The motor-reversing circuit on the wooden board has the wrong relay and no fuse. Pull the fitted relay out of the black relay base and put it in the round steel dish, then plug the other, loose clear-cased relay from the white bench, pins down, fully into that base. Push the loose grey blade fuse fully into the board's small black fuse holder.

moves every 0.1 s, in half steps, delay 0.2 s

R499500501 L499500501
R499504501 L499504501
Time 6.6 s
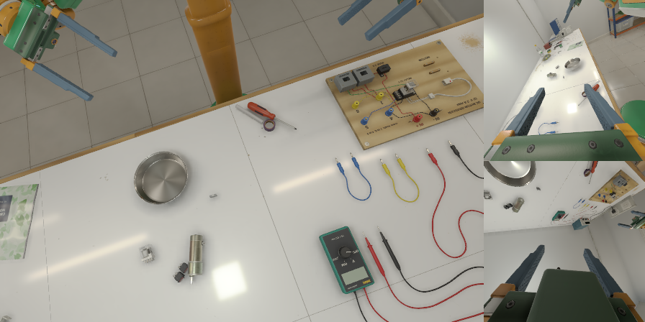C570 R431598327579544457560461570080e381609386 L547616362421534449462537585080e565595434

R500512503e500514500 L500512503e500514500
R500526503e499528499 L500526503e500528500
R499538501e499540499 L499538501e500540500
R499548501e501546501 L499548501e500546500
R499554501e504550504 L499552501e499548499
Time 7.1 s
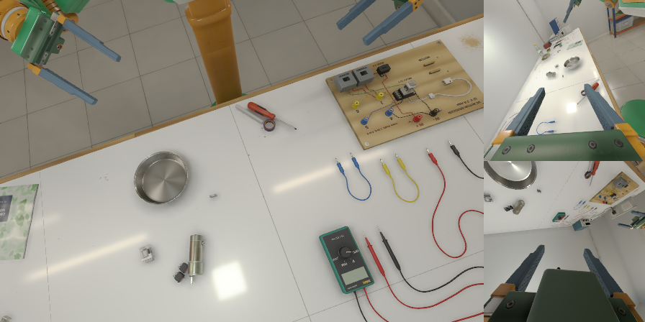C570 R431602327579544457560461570080e381612386 L547620362421534449462537585080e565598434

R500548503e503546503 L500546503e500544500
R500544503e501542501 L499544504e500542500
R499538501e500538500 L497540503e500540500
R499534501e499534499 L499534501e500536500
R499536501e499536499 L499536501e500536500
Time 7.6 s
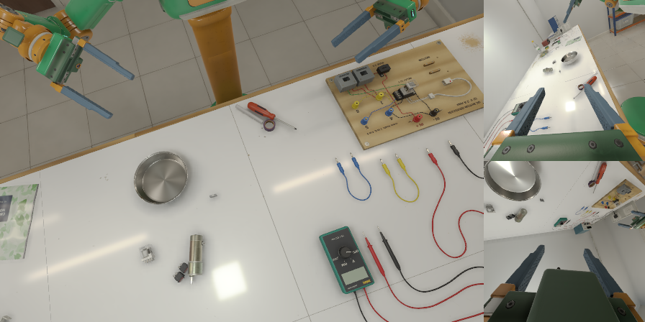C570 R431616327579543457560461570080e382625387 L547633362421534449461537585080e565610434

R499538501e500538500 L499538501e500538500
R499538501e500538500 L499536501e500538500
R500536503e500538500 L500536503e500538500
R500536503e499536499 L500536503e500538500
R499538501e499538499 L499538501e500540500
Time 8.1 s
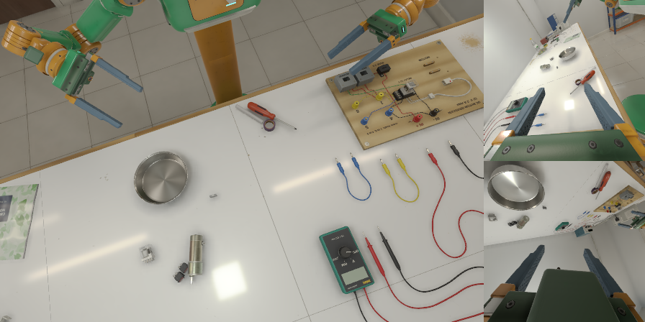C570 R431626327579543457560460570080e382636387 L547644362421534449462537585080e565621434

R499534501e497536497 L499534501e500538500
R499524501e496528496 L499524501e501532501
L499510501
hold
hold
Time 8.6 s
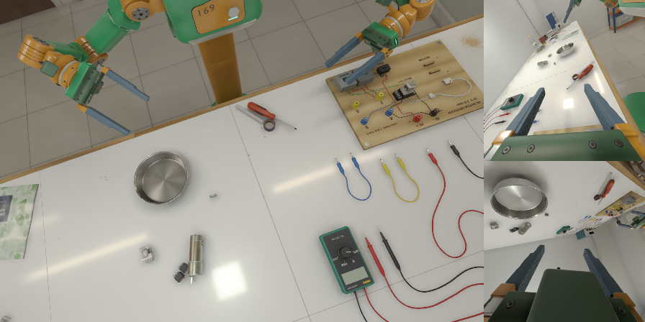C570 R431634327579544457560460570080e381645386 L547652362421534449462537585080e565631434

hold
hold
R497514480500506506500 L511504503506490500500
R493526459501514510496 L524506505510480499500
R491532448501518513500 L530506507513476499500
R491534442501518513500 L528504506514474500500e507412524
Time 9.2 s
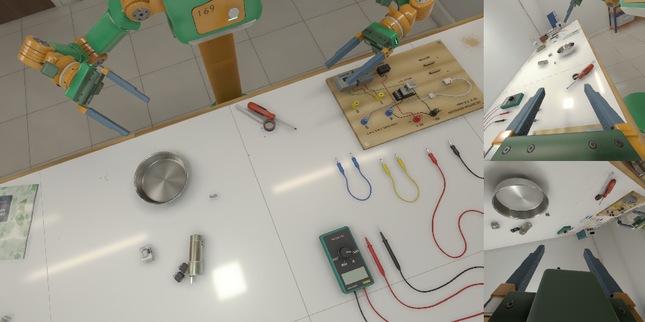C570 R431635325578545456562461569080e381645386 L548652362422534447459535584080e565630435

R491534439500520514483 L528506503516472502491e503392506
R488542425500526517500 L541510505518464502500e493404501
R485550411500530520491 L554508509520456500481
R484542421500528517500 L551506512516458502500
R487528440500522514500 L537504509510468502500
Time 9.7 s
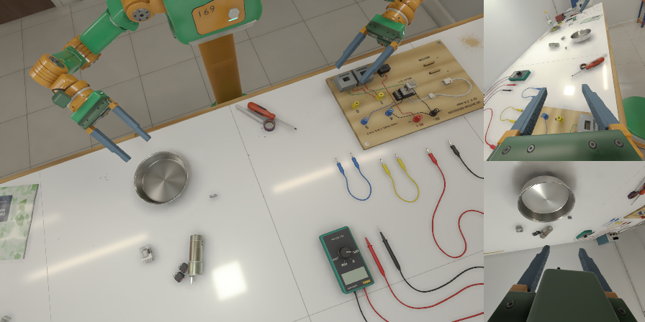C570 R429645308562555444577469556059e379640382 L558654363438543434437523574071e565608440

R489522452498518513500 L527502507508474503500
R491520453497516511500 L527502507508476503500
R484520455498518510500e505460473 L527504507507478501493
R479522456498518510500e516504470 L525504506507478501500
R486522457500516508500e526536466 L525504506506478503500
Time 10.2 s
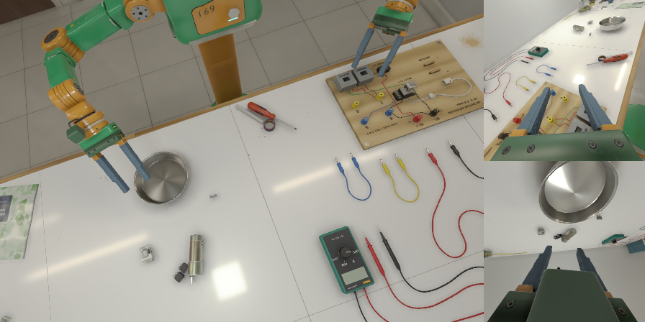C570 R427654291544562435589480541050e378626374 L569656366460551424417515554058e562599443

R491522459500516508500 L525502506506476503500
R492524457500516511500 L527502507506476503500
R488536445500520514500 L538506510504468504500
R484548429500526517500 L552510513504454504500
R487544435500524514500 L559514515504446507500
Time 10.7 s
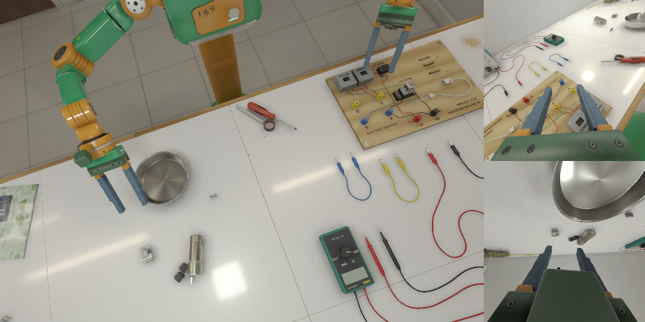C570 R425660279528565430595489528050e385633365 L576657367475555420407510535051e560595445

R492534455500518511500 L562514518503446509500
R495518477499510507500 L561512519500448506500
L555510519497450506500
L541510516497460506500
L528506512499472504500
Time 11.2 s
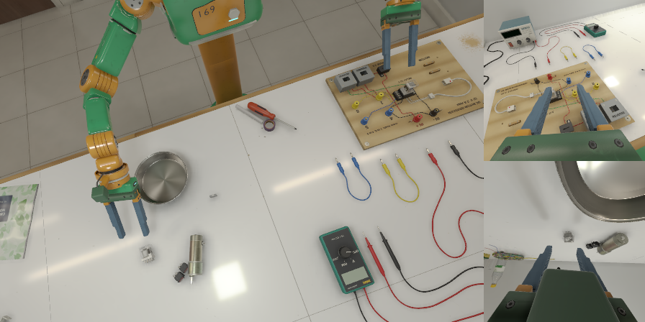C570 R423669264509567427599500512050e398638355 L592660370511556418401503489051e557595450

L515504507500484500500
hold
L500500500500500500500
R499500501
hold
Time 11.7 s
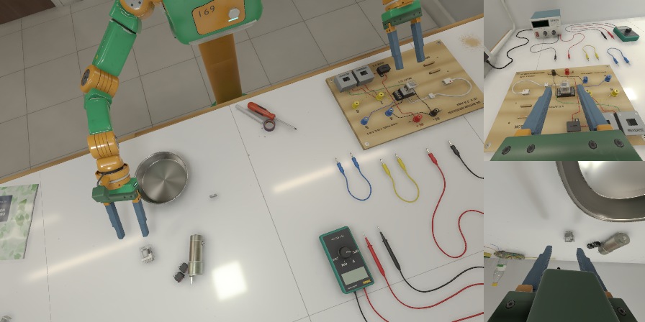C570 R423669264508567426599500511050e398639355 L599662373528556422406500466051e557598454

hold
hold
hold
L497498503
R499500504
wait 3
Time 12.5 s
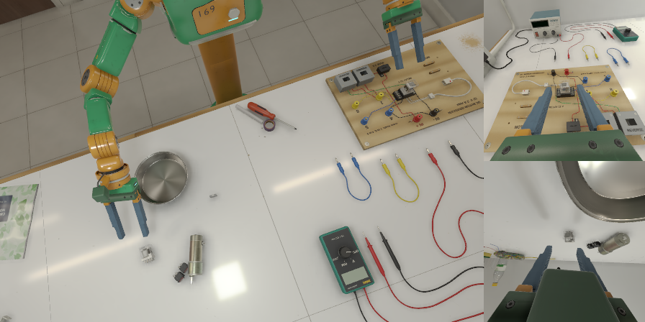C570 R423669264508567426599500511050e398639355 L599661373527556422406500467051e557598453

R504510493 L504518490500500500497
R509524483500500500496 L509536477500502500495
R513536476 L512544469
R516540473 L513546468
R513538473499498501500 L512538469
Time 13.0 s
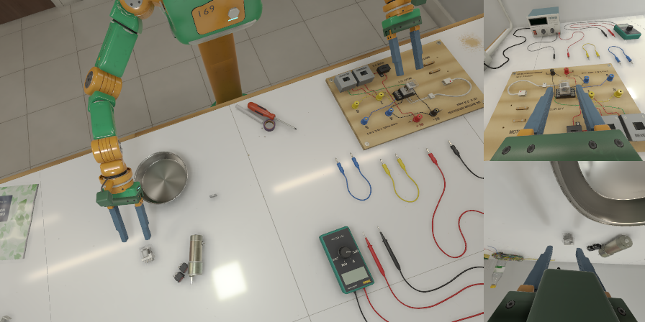C570 R424673261509567426599500511046e401639354 L600667369526556421405500468046e559602451

R507532476 L509526477
R502526482 L503512489
R499520487
R500510494
R500502500
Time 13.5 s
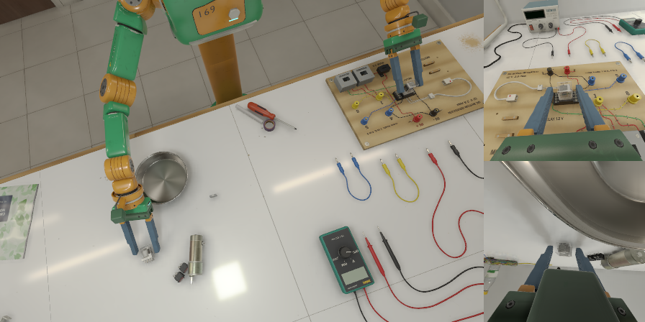C570 R427682254509567426599501513046e411640349 L603675363527556422405500468046e564611446

hold
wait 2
R499500501501500499460 L497500503500502500460
R499500501501500499460 L497500503500502500460
R497500503500500500460 L499500501500500500462
R499500504499502501473
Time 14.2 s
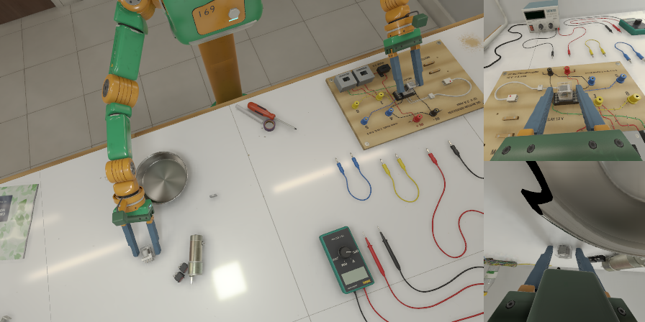C570 R427683254509567426599500512043e413639348 L603674363526556421405500468038e564611445

L500500503
R500500503500500500500
hold
hold
hold
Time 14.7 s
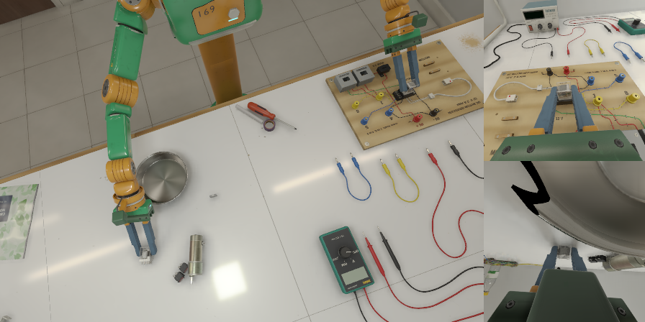C570 R427683254508567426599501512027e413639349 L603674363526556421405499468026e564611445

hold
R501478507 L499488501
R503454514501498501500 L499474501500500497500
R507434524500490508500 L499460501
R512428536497480517500 L499444501
R525448540497470528500 L491432503
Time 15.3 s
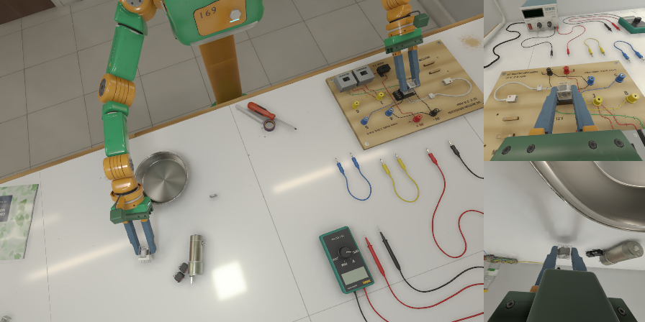C570 R429677255508568427599502513027e410639349 L603673363525558422405500469026e564608445

R539478534498464538500 L482432493
R545494529498460541500 L455456471
R546498530498458541500 L427480457
R545498532498458541500 L413494454e507520501
R543496533498458541500 L409500452499502501500e517540495
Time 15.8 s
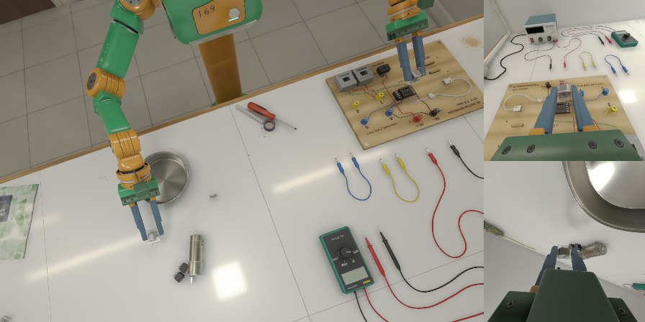C570 R437668265509568427585533541027e404637351 L596658359527556422405501467026e560597445

R543496533498458541500 L407502451e523554480
R543498533500458542500 L409504449e526582469
R545496532500458542500 L409504449e523628461
R545494532498456541500 L411504452e506656441
R546494533497456540500 L416504454
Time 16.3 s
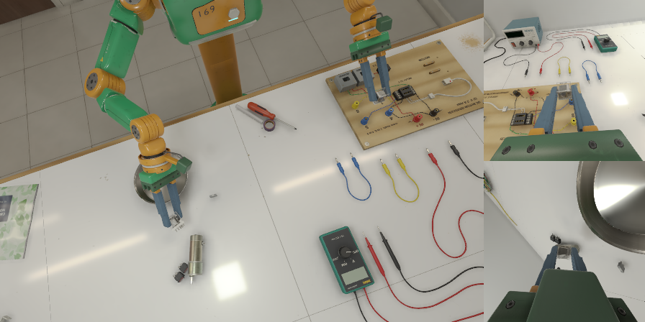C570 R449667274509569429545561565027e405636350 L572658345528556422406501467026e565609442

R546496533497458540500 L421502457
R545496532498458541500 L437500467
R545498532498456541500 L454500478
R543500533498458541500 L476500490
R545502534498458538500
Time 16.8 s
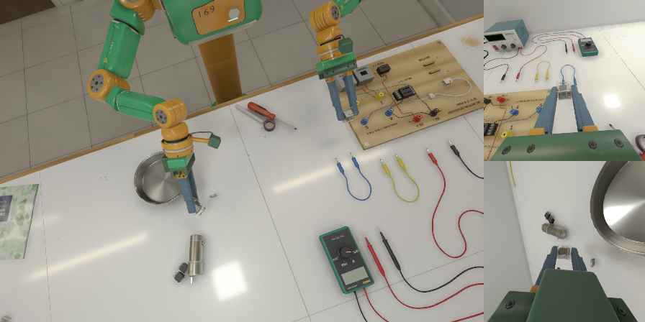C570 R461666282510570430491571570027e409633348 L552659334527556422405500468026e562640423

R546502533498458538500 L500500503
R545504532497458540500
R543504533498458538500
R543504533498456538500
R543502533498456538500
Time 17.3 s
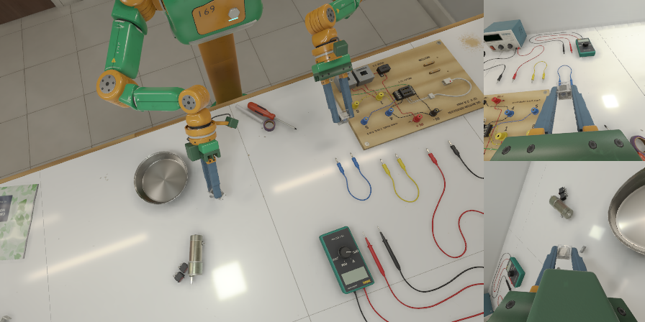C570 R474667291510571431440560553027e416631345 L550659333526556421405500468026e561642420

R542502532498458538500
R542502532498458538500
R543500533498456538500
R543498533497456537500
R542502532498458535500
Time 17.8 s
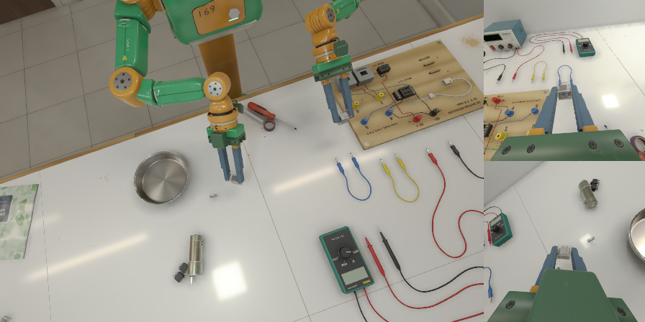C570 R486667300510573433407531519027e426627343 L551659333526556421405500468026e561642420

R536520529498462533500
R528538523498470527500
R517544514498482516500
R504540507
R497524503
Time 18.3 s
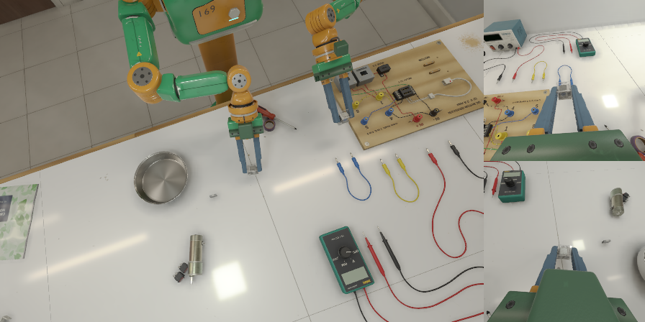C570 R496673307510574434401501485027e437625344 L551659333526556421405500468026e561642420

hold
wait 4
R497498500
hold
hold
hold
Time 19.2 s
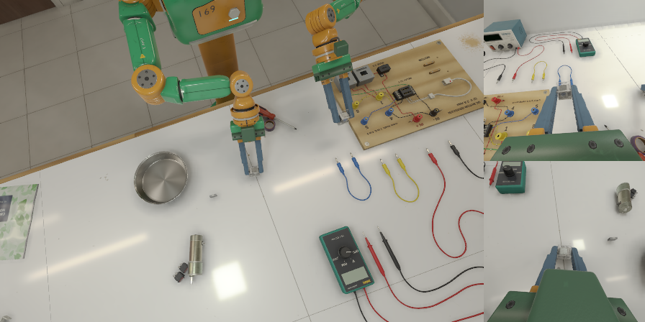C570 R496677307511574434401500484027e438628344 L551659333526556421405500468026e561642420

R497504500
R496508501
R497510503
R499500501
hold
hold
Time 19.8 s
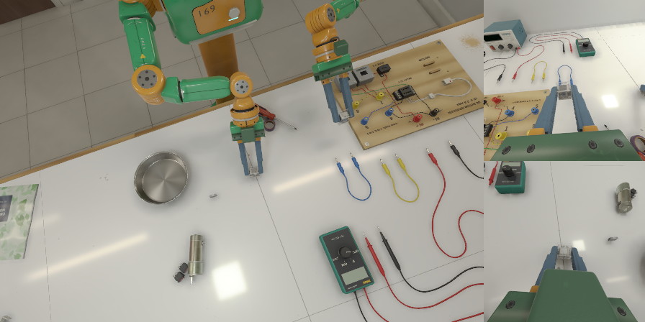C570 R496678307511574433401500484026e438628344 L551658333526556421405500468026e561642420

hold
hold
hold
R497500503500500500518
hold
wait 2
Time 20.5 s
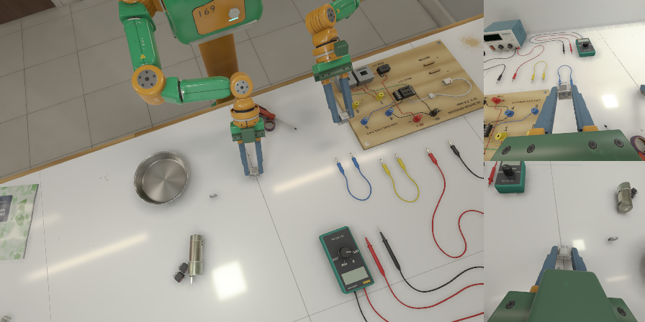C570 R496678307511574434401500484028e438628344 L551659333526556421405500468026e561642420

hold
hold
R496478510
R494454520 L494498500
R488436522 L476500498500506500500
R476428521 L453502492503512500500
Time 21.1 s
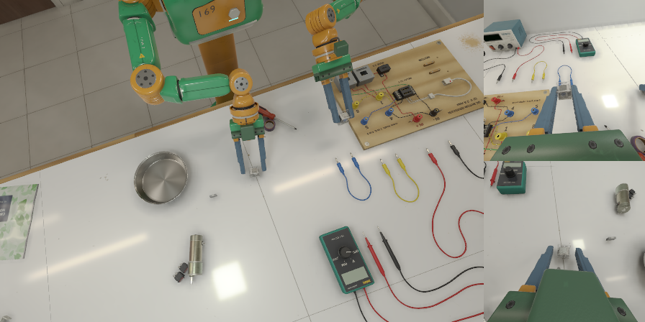C570 R496675309511574434401500484044e438627344 L551659333526556421405500468026e561642420

R448440504 L427504485504518499500
R420458481500500500500 L405504481506524500500
R403474466 L394504478504526501500
R399484462500500500500 L393506476504528501500
R400486461 L393506479504528501500
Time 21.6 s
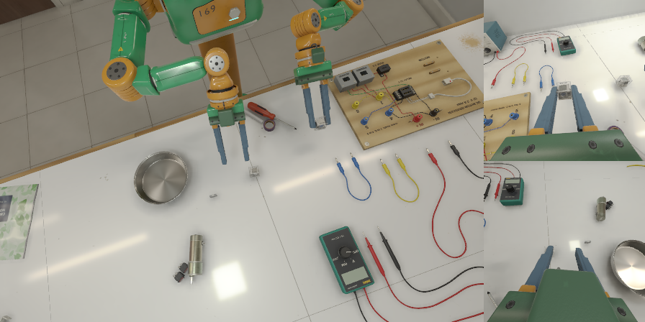C570 R483660309512574434401501484044e427619342 L533659329514558420401501483026e557645412

R400484461 L393504479501528501500
R400484461 L393504479501528501500e451512453
R400486461 L393504479501528501500
R401486462 L394504480501528501500
R401484462 L394504480500530503500
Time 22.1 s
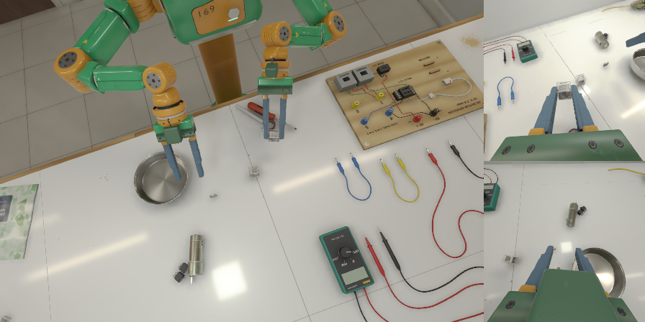C570 R456656297512575434401501483044e401617348 L503661322494561421400501508026e545649397

R401484462497502500500 L394504480500530503500
R403484461 L396504482499528504500
R404484462 L397504480497528503500e447498474
R404484462 L397504480497528503500
R406486464 L397502480496528504500
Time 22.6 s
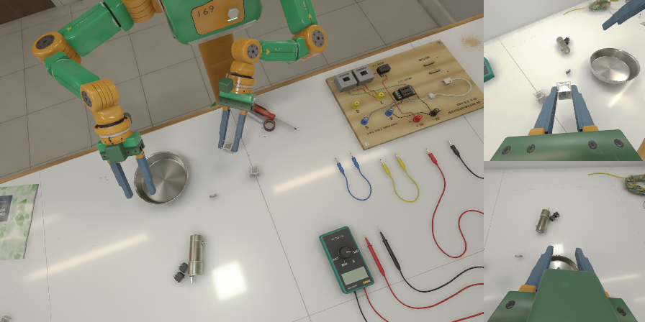C570 R429653285512574434401501483044e386616360 L474662316473561425406500534026e532647386

R413486468 L398502482496528504500
R434490475 L398502482496528504500
R456492484497500500500 L400506483494526506500e447464477
R479496493 L418522485496522504500e458464483
L442538489496516504500e465474490
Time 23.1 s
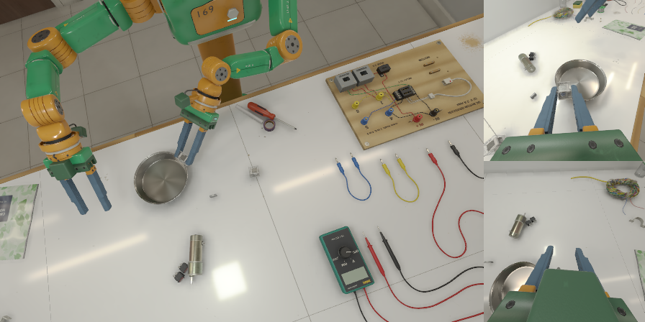C570 R407650276512575434401501483044e383616363 L445663311454558433418500557026e516643379

L470544495499510504500e476488495
L492538500e487498501
R503498503 L501522501e494500500
hold
hold
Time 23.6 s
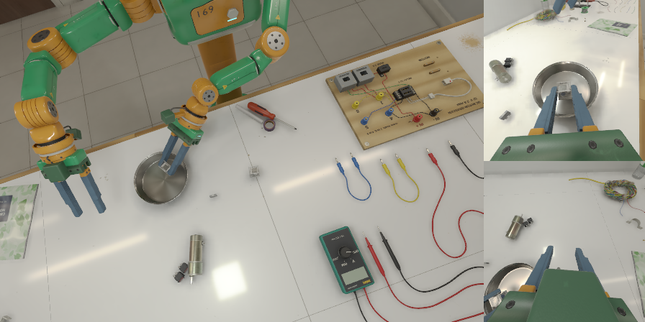C570 R405650275512574434401500483044e383616363 L433673308446556437424500566026e508638376

L503500503
hold
hold
R504498504
R506498506 L504500504
hold
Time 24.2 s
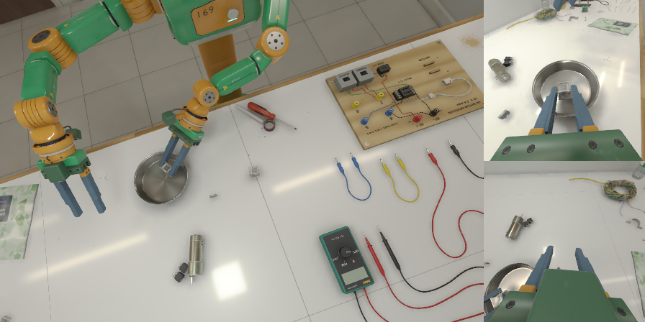C570 R405650275512574434401501483044e383616363 L433673308446556437424500565026e508638376

hold
L501498504
hold
L501500504
L503504503
L503508503
L501510504
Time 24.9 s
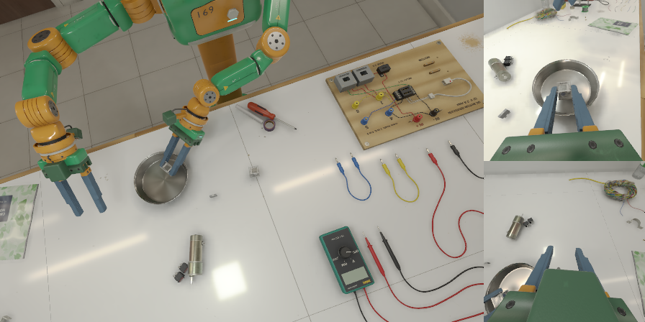C570 R405650275512574434401501483044e383616363 L433674308446556437424500565026e508638376

L501508504
L501508504
L503508503
L501498504
hold
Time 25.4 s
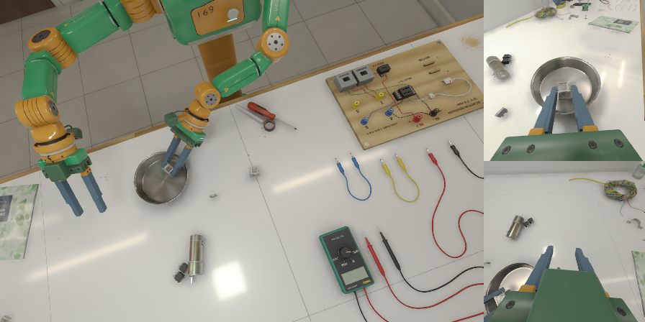C570 R406649275512574434401501483044e383616363 L434676308446555437424500565026e508639377

hold
hold
hold
hold
L503500503500500500519
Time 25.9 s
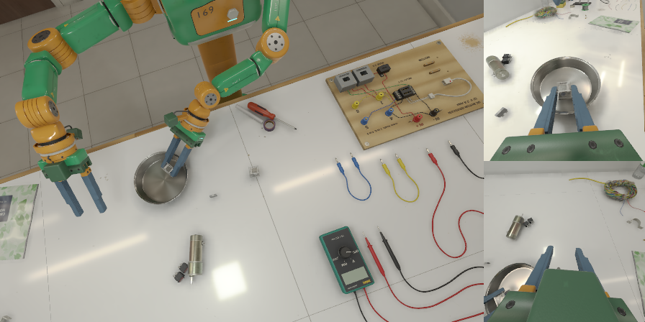C570 R405650275512574434401501483044e383616363 L434676308446556437424500565026e508639377

hold
hold
hold
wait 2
L507478513
L517458523
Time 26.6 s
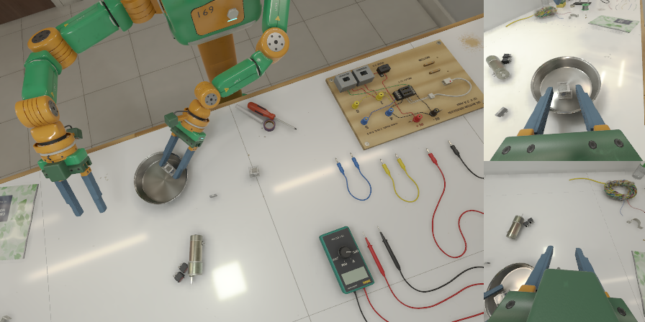C570 R405650275512574434401501483044e383616363 L434676308446556437424500565045e508639377

L531444529500496500500
L543440530500492500500
L570460523501476499500
L597490514506460497504
L612508506506450497500
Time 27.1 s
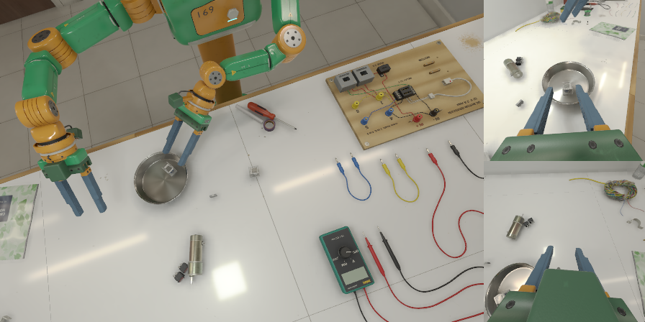C570 R406650275512574434401501483044e383616363 L442664314449556435421500561045e517637376

L616516501503448497500
L617518503500446497500e527524519
L617516506499446499500e522526520
L614516506497446500500
L607514504494450500500
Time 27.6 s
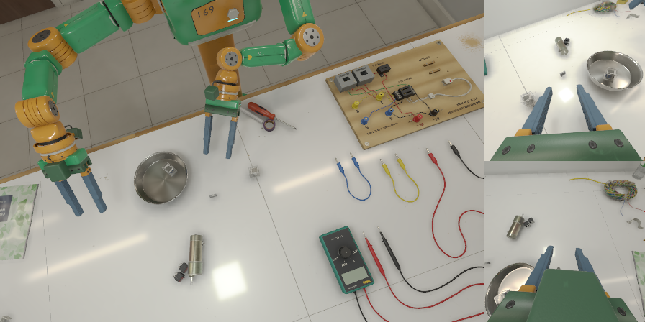C570 R406650275512574434401501483044e383616363 L472667315484559421402500519049e528641380

L585510504496460499500
L558508505496472499500
L531504503
L511500503
L503500503500498500500
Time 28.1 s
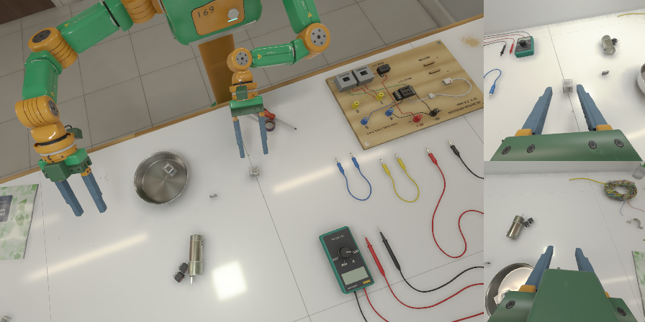C570 R406650275512574434401501483044e383616363 L494669315512555418401500485049e533645384

hold
hold
L497514491501500499497
L493528479501502499496
L493534470
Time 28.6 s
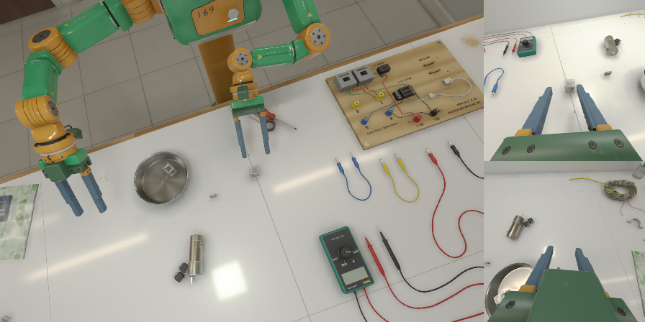C570 R405650275512574434401501483044e383616363 L495670315514555418401500484048e534645385

L498536469500502500500
L499530473
L502522479
L502512490500502503500
hold
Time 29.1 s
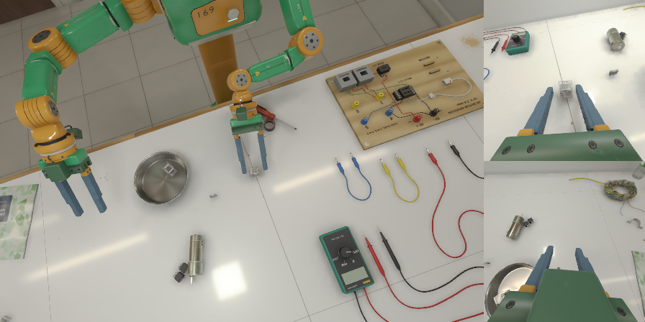C570 R405650275511574434401501483044e383616363 L493679307513556418401501485045e530646384

hold
hold
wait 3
L500498500
hold
hold
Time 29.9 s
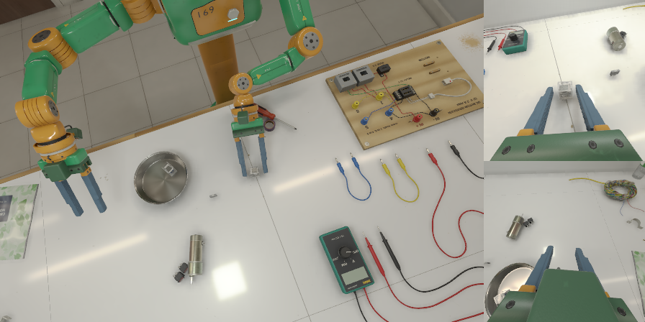C570 R405650275512574434401501483044e383616363 L493680306512556418401500485045e529646384

hold
L501500504500500500460
L501500504500500500460
L500500503500500500460
L501498501500500500473
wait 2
